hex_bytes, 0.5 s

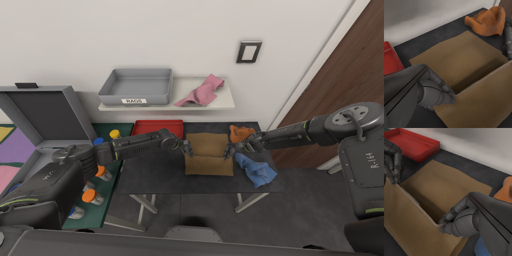R 170 658 337, -44 80 -41, -25 33 91, 0, tips 11 35 105, 19 41 105, 3 43 107, -11 38 102, -23 40 92. L -4 659 350, 41 81 -42, -25 -34 -91, 0, tips 12 -37 105, 16 -43 106, 2 -40 107, -11 -38 102, -23 -40 91. Base. Camera 707, 0 78 63, 100 0 0

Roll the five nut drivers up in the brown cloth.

7CA98178C87783D843FFF8008008008008008008008008008008008008008008007CB6AA7A377C8147C0FFF800800800800800800800800800800800800800800800800800800
